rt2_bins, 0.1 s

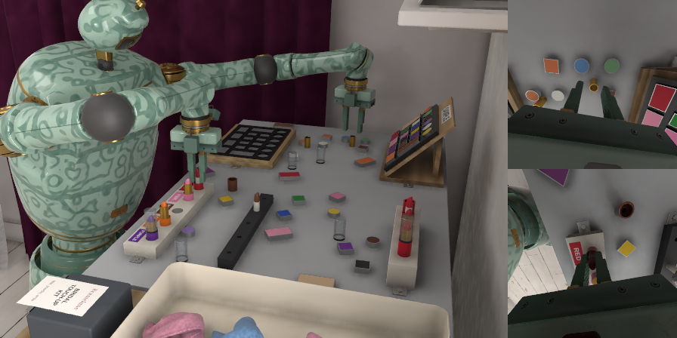R 409 41 57, 0 0 -100, 93 37 0, 13. L 562 584 57, 0 1 -100, 100 7 0, 34. Base. Camera 1199 -888 590, -52 76 -39, 83 56 0

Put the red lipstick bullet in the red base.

0 128 128 128 128 128 128 192 128 128 128 128 128 128 177 128 128 128
